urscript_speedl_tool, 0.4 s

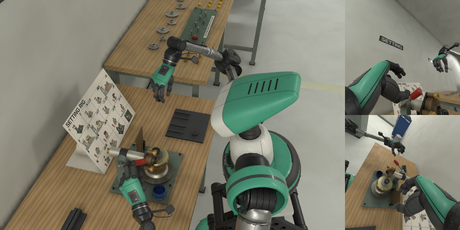R -24 984 1196, 1 100 0, -58 0 -81, 30, tips 14 24 124, 24 69 125, 6 70 125, -10 41 66, -21 39 59. L -124 1064 875, -5 17 98, 48 87 -13, 42, tips 14 -18 124, 23 -75 126, 6 -75 125, -10 -40 66, -22 -39 60. Base. Camera 1321, 1 67 74, 100 -1 0

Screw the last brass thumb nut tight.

speedl(in_tool([0.000, 0.000, 0.000, 0.00, 0.00, 0.00]), a=5) # right
rq_move(174) # right
set_thumb([0.000, 0.000, 0.000]) # right
set_index([0.000, 0.000, 0.000]) # right
set_middle([0.000, 0.000, 0.000]) # right
set_ring([0.000, 0.000, 0.000]) # right
set_little([0.000, 0.000, 0.000]) # right
speedl(in_tool([-0.001, -0.112, -0.071, 0.00, 0.00, 0.00]), a=5) # left
rq_move(144) # left
set_thumb([0.000, 0.000, 0.000]) # left
set_index([0.000, 0.000, 0.000]) # left
set_middle([0.000, 0.000, 0.000]) # left
set_ring([0.000, 0.000, 0.000]) # left
set_little([0.000, 0.000, 0.000]) # left
set_base([0.000, 0.000, 0.000])
